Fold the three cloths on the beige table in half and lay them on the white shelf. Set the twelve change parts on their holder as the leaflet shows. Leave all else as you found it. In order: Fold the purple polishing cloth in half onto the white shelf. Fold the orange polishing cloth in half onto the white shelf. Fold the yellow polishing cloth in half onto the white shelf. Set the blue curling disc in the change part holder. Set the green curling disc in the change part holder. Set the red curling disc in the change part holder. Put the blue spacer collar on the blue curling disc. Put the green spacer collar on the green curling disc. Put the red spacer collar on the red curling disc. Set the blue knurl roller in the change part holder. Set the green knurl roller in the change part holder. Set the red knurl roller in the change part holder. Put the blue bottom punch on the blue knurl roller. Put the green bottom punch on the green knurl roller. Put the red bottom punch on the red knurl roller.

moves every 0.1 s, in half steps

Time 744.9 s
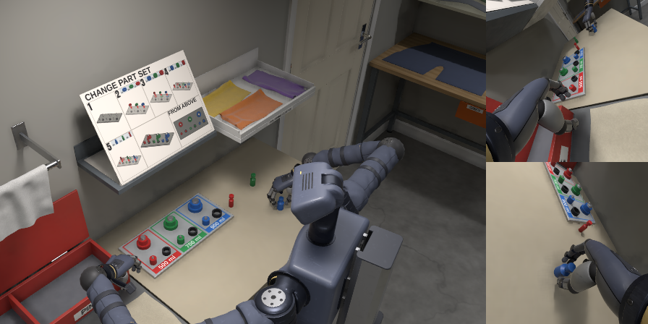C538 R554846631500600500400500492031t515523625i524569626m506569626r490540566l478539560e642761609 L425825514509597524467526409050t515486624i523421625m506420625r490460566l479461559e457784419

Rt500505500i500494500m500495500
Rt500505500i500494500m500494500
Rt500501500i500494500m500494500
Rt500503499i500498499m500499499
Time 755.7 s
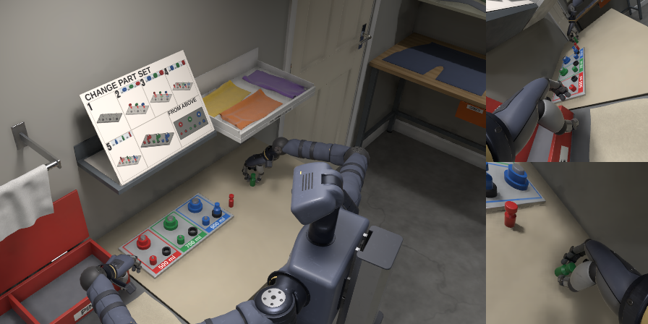C538 R526846667500600500406500534022t515527625i524565626m506564626r490540566l478539559e619783624 L425825514509597524467526409050t515486624i523421625m506420625r490460566l479461559e457784419

Rt500506500i500494500m500494500
Rt500501499i500494499m500499499
Rt500506498i500497499m500497498
Rt501513496i499496498m500495497r500500498l501501498
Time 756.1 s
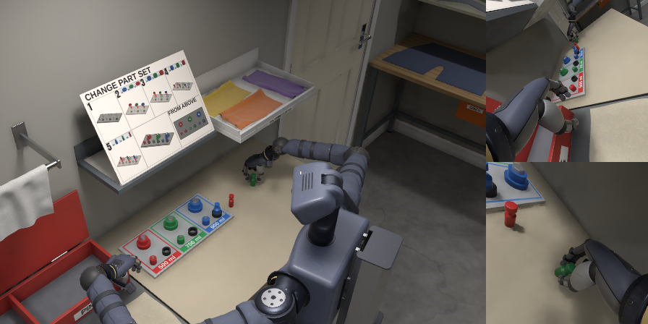C538 R526846667500600500406500534018t515528625i524561626m506561625r490540566l478539559e619783624 L425825514509597524467526409050t515486624i523421625m506420625r490460566l479461559e457784419

Rt502517496i499495498m500494498r500500497
Rt502513497i499496498r500500497l501501497
Ri499495498r500500497
R500494500i498494498r500500497l500500498
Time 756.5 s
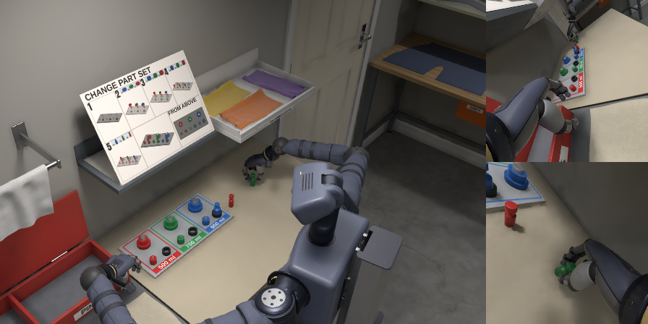C538 R526846667500600500406500534017t515530625i524561625m506561626r490540562l479540556e619783624 L425825514509597524467526409050t515486624i523421625m506420625r490460566l479461559e457784419

R500484500t501512497r500500497l500500498
R501472498r500500497l500500498
R501462498m500493497r500500497l500501498
R498456483500498500500t501513496i499493498l500501498
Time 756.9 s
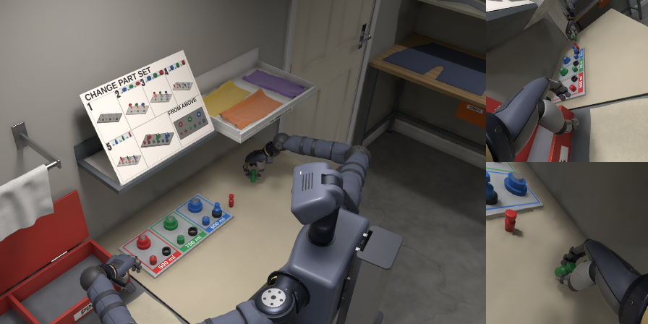C538 R526840666500600501406500534017t515529625i523562625m507561626r490540559l479541553e619781624 L425825514509597524467526409050t515486624i523421625m506420625r490460566l479461559e457784419

R492458451497494500500r500501498l500501498
R488468426498492499500
R485480416500492500500t501514496i499493498m499492497l500501499
R486492412500494500500t501515496i499492498r499501499
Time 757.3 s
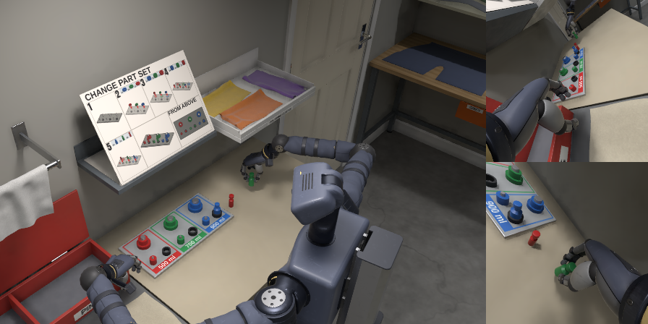C538 R523834650500600500404500529017t515529624i524561625m506561626r490541557l478542551e623778623 L425825514509597524467526409050t515486624i523421625m506420625r490460566l479461559e457784419

R486496412500494500500
R482498414500494500500r500501499
R477496418497494500500r500502499
R468498419497492500500
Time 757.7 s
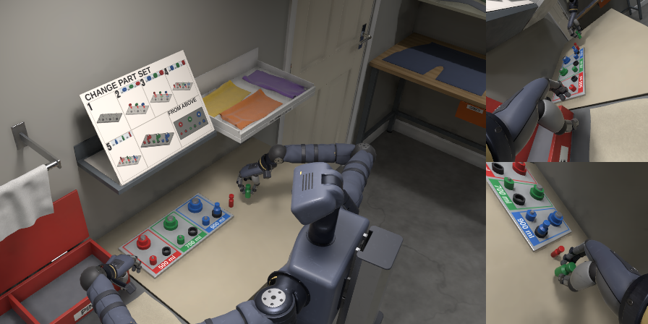C538 R519833631500600500403500525017t515529624i524561626m506561626r490543556l478542551e623777623 L425825514509597524467526409050t515486624i523421625m506420625r490460566l479461559e457784419

R458498423500492500500e464526515
R451498426500494500500
R448496429500494500500
R448498429500494500500
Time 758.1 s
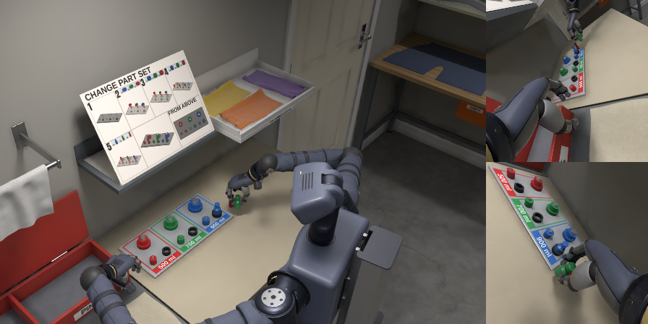C538 R508833615500600500402500520017t515529624i524561626m506561626r490543556l478542551e613785626 L425825514509597524467526409050t515486624i523421625m506420625r490460566l479461559e457783419

R446496429500494500500
R443498432500494500500
R441500436500494500500
R436500442500494500500
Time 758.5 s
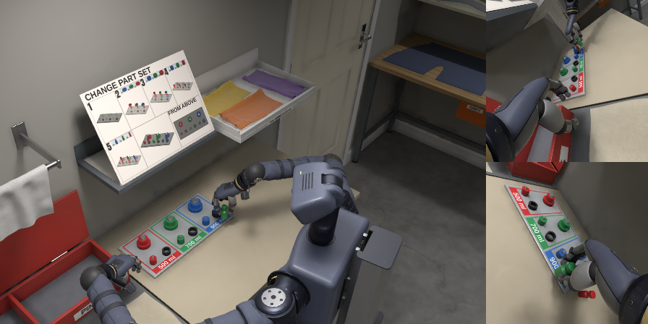C538 R497833602500600500401500516017t515529624i524561626m506561626r490543556l478542551e596795627 L425825514509597524467526409050t515486624i523421625m506420625r490460566l479461559e457783419

R429500452500494500500
R423500460499494502500
R419500464
R418506473500496500500e416514482
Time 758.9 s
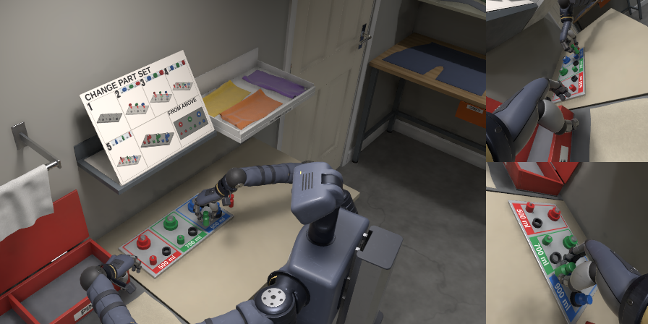C538 R478833592500600499401500512017t515529624i524561626m506561626r490543556l478542551e576801625 L425825514509597524467526409050t515486624i523421625m506420625r490460566l479461559e457783419

R418516486502494501500e423508480
R436520495502496501500
R471520498
R496516502
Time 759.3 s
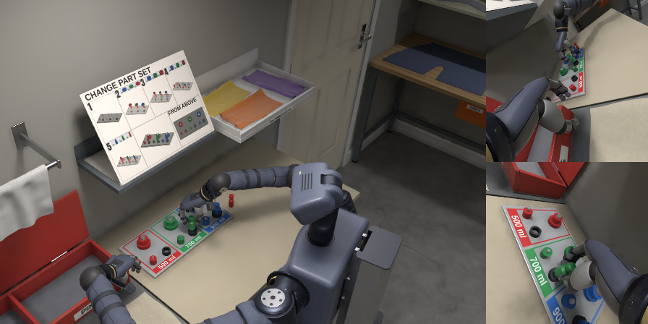C538 R467837590501600500400501509017t515529624i524561626m506561626r490543556l478542551e564803621 L425826514509597524467526409050t515486624i523421625m506420625r490460566l479461559e457784419

R503510502
R502506501
hold
hold
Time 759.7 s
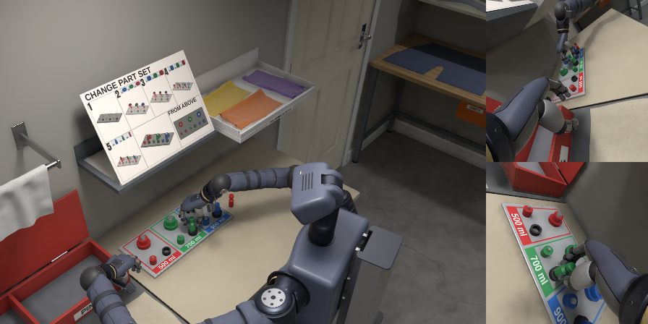C538 R467839591500600500400500510017t515529624i524561626m506561626r490543556l478542551e564804621 L425825514509597524467526409050t515486624i523421625m506420625r490460566l479461559e457784419

hold
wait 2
R503500500500500503500
R506502499502500507500
R504502501
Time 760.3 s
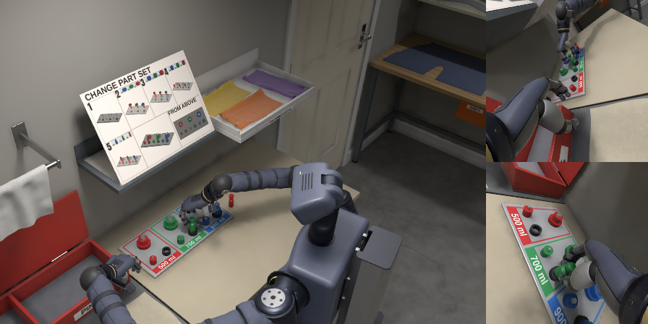C538 R468839591498600501400498509017t515529624i524561626m506561626r490543556l478542551e566805621 L425826514509597524467526409050t515486624i523421625m506420625r490460566l479461559e457784419

R502502501
R500504500
R500506500
R500506500
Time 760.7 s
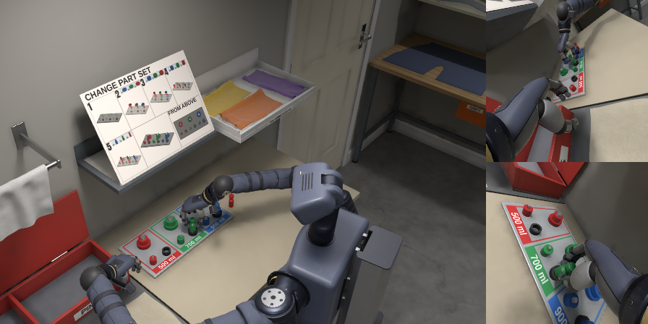C538 R468840591497600501400497510017t515529624i524561626m506561626r490543556l478542551e566805621 L425826514509597524467526409050t515486624i523421625m506420625r490460566l479461559e457784419

R500504500
R501506498
R501508498
R500510500
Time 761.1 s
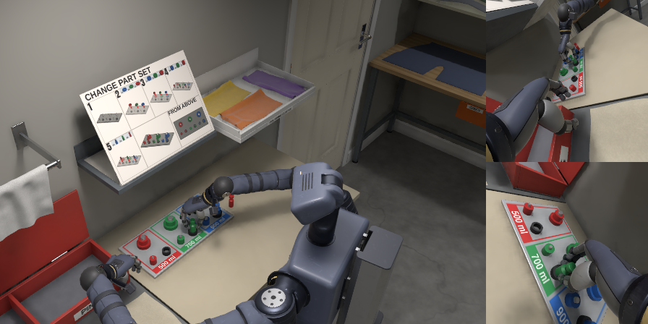C538 R468841591497600501400497509017t515529624i524561626m506561626r490543556l478542551e567806621 L425825514509597524467526409050t515486624i523421625m506420625r490460566l479461559e457784419

R500510500
R500510500
R500508500
Rt500515496
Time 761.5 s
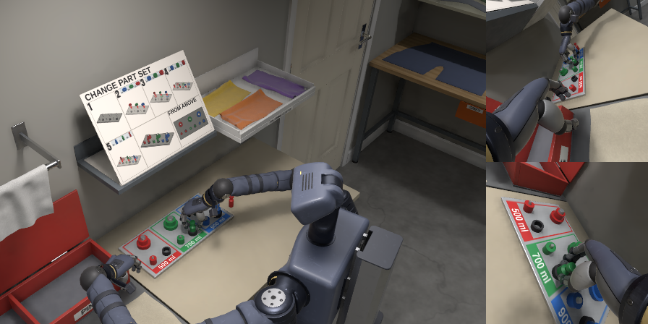C538 R468843591497600501400497509017t515529624i524561626m506561626r490543556l478542551e567807621 L425825514509597524467526409050t515486624i523421625m506420625r490460566l479461559e457784419

R500502500
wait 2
Rt500508498i499496498m500496498
R500500500t501500500i500500501m500499500
Rt500499500i500502500m500502500
Rt500497500i500503500m500503500
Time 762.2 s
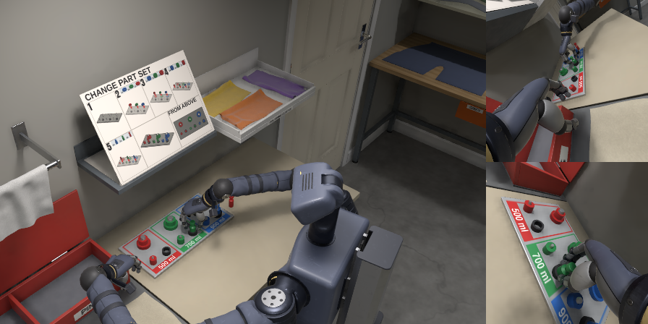C538 R468843591497600501400497510020t515528625i524562626m506562626r490543556l478542551e567807621 L425825514509597524467526409050t515486624i523421625m506420625r490460566l479461559e457784419

Rt500497500i500504500m500504500
Rt500493500i500509500m500509500r500499502l500499501
R500498500t500491500i500511500m500511500r500497503l501498505
Rt500494500r500499505l500499503
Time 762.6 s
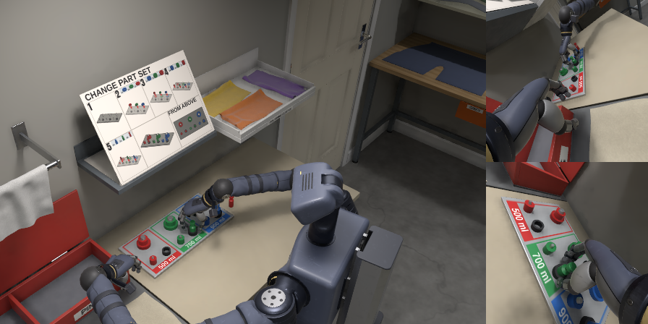C538 R468843591497600501400497510038t515520625i524573626m506573626r490541559l478540554e567807621 L425825514509597524467526409050t515486624i523421625m506420625r490460566l479461559e457784419

Rr500499503l501498503
Rr500500502l501498503
R500498500r500500502
R500488500r500500502l500500502
R500476500r500500502l500500502
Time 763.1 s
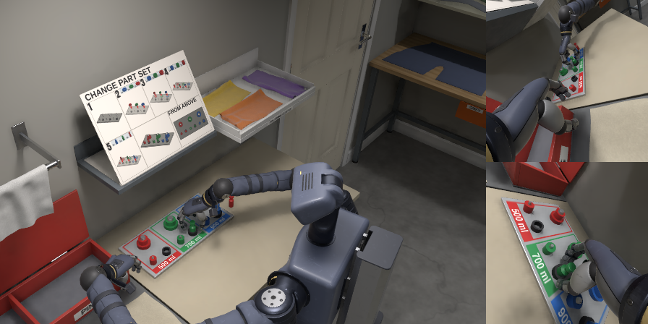C538 R468842591497600501400497510042t515518625i524575626m506575626r490541562l479538558e567806621 L425825514509597524467526409050t515486624i523421625m506420625r490460566l479461559e457784419

R502464501r500500502
R503458500r500500502
R501454498r500500502l500501501
R502458504
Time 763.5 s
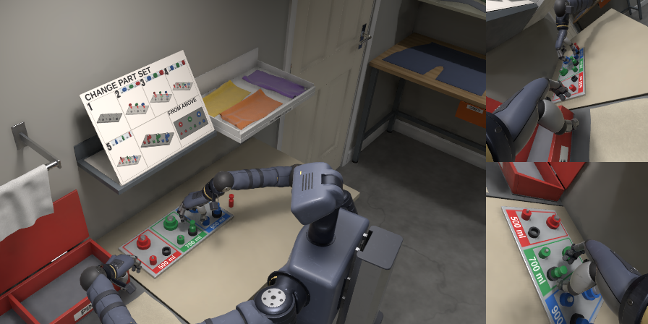C538 R468834591497600501401497510042t515518625i524575626m506575626r490541565l479539559e565803622 L425825514509597524467526409050t515486624i523421625m506420625r490460566l479461559e457784419

R522472527500504500500
R544486551498510499500
R555496564500512497500
R556500565500510497500
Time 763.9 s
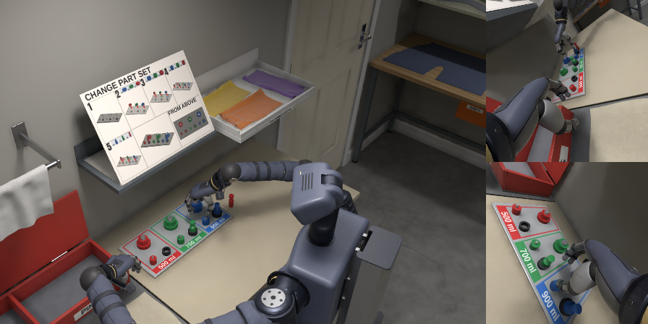C538 R476830600498600501401498516042t515518625i524575626m506575626r490541566l478539560e574800625 L425825514509597524467526409050t515486624i523421625m506420625r490460566l479461559e457784419

R555500564498510499500e571476516
R553500562498512499500
R553500562498512499500
R553502562500512497500
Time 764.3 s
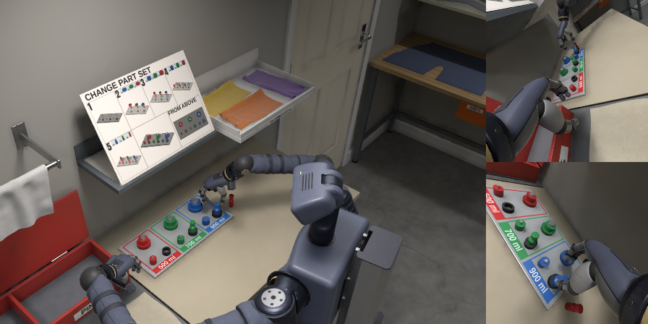C538 R488830614499600500403499524042t515518625i524575626m506575626r490541566l478539560e590795628 L425825514509597524467526409050t515486624i523421625m506420625r490460566l479461559e457784419

R555502564501512498500
R555504564500510500500
R552510561498510499500
R547520558498510499500
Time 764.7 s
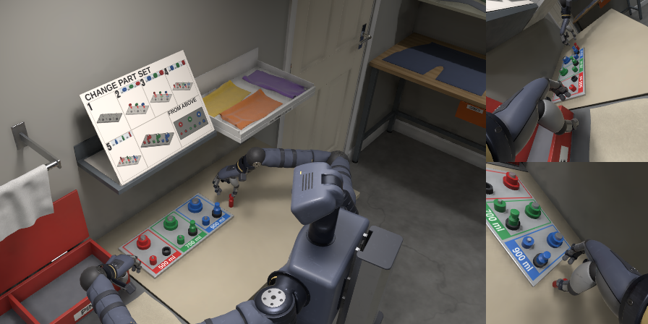C538 R500831628500600500405500532042t515518625i524575626m506575626r490541566l478539560e603790627 L425825514509597524467526409050t515486624i523421625m506420625r490460566l479461559e457784419

R529532534500506500500
R510540510
R500540500
R498536499
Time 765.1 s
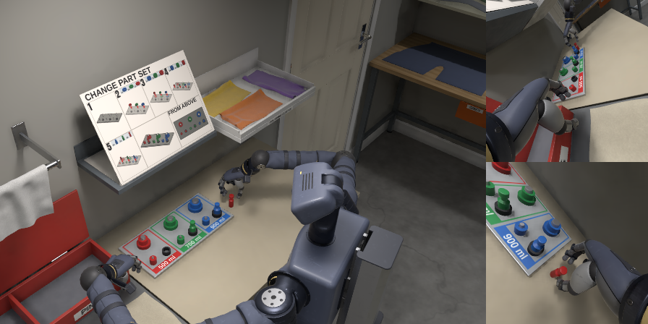C538 R504839633500600500406500534042t515518625i524575626m506575626r490541566l478539560e607790626 L425825514509597524467526409050t515486624i523421625m506420625r490460566l479461559e457784419

R500532500
R500526500
R500520500
R500514500
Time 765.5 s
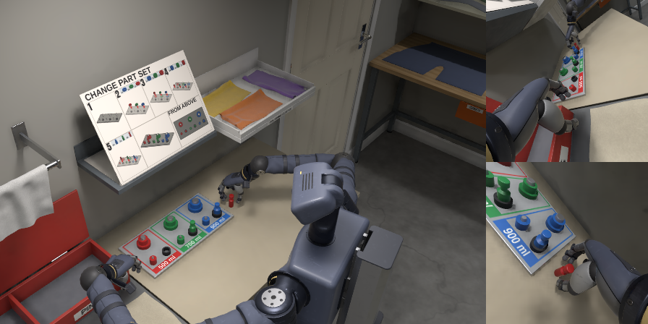C538 R503845633500600500406500534042t515518625i524575626m506575626r490541566l478539560e607792626 L425825514509597524467526409050t515486624i523421625m506420625r490460566l479461559e457784419

R500508500
R500506500
hold
hold
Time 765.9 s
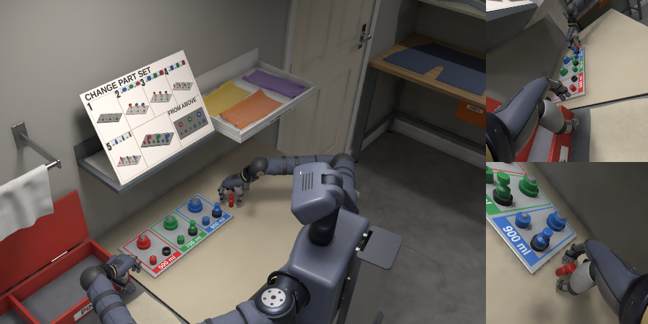C538 R503846633500600500406500534042t515518625i524575626m506575626r490541566l478539560e607792626 L425825514509597524467526409050t515486624i523421625m506420625r490460566l479461559e457784419

hold
R501498498t500506500i500493500m500494500
R503498500
Rt500506500i500493500m500494500
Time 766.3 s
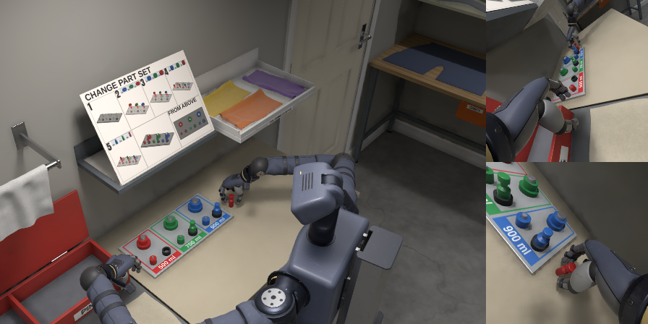C538 R504846632500600500406500534033t515522625i524570626m506571626r490541566l478539560e607792626 L425825514509597524467526409050t515486624i523421625m506420625r490460566l479461559e457784419

Rt500505500i500493500m500494500
Rt500505500i500493500m500494500
Rt500505500i500493500m500494500
Rt500505500i500493500m500494500
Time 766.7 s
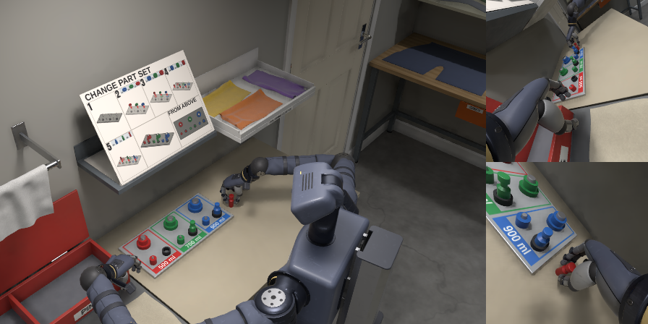C538 R504846633500600500406500534018t515529625i524561626m506563626r490541566l478539560e607792626 L425825514509597524467526409050t515486624i523421625m506420625r490460566l479461559e457784419

Rt500505500i500493500m500494500
Ri499497499m500494499
Ri499496499m500498499
Rt501508497i499495498m500497498l500500499
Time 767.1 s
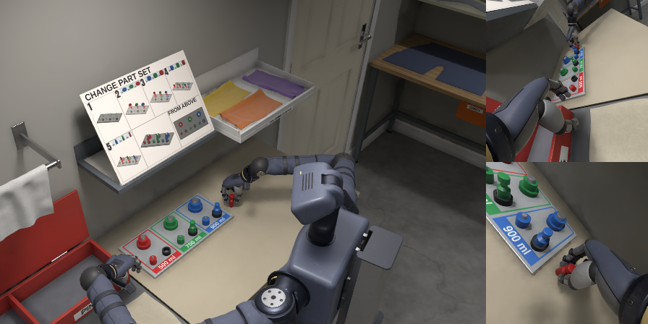C538 R504846633500600500406500534014t515530625i524558626m506559626r490541566l478539560e607792626 L425825514509597524467526409050t515486624i523421625m506420625r490460566l479461559e457784419

Rt501514496i499492498m500496498r500500497l501500497
Rm500495498
Rr500500497l501501497
Rr500500497l501500498
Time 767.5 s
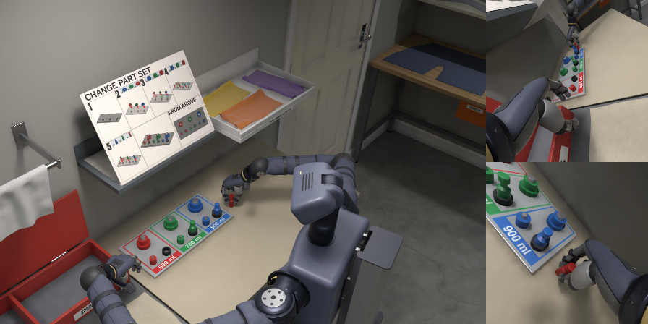C538 R504846633500600500406500534012t514531625i525557626m506559626r490541562l479540556e607792626 L425825514509597524467526409050t515486624i523421625m506420625r490460566l479461559e457784419

Rt502513496l500500498
Rr500500497l500500498
hold
Ri498492497m500494497r500501497l500501498
hold
